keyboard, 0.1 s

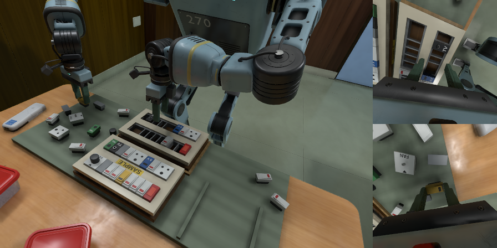R -357 451 680, 0 100 0, -83 0 56, 42. L -49 420 574, 0 100 0, 36 0 93, 52. Base. Camera 519, 6 62 78, 100 -9 0

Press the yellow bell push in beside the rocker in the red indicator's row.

R> d21 r11 s13 q5 x11 L> d22 r1 s14 q7
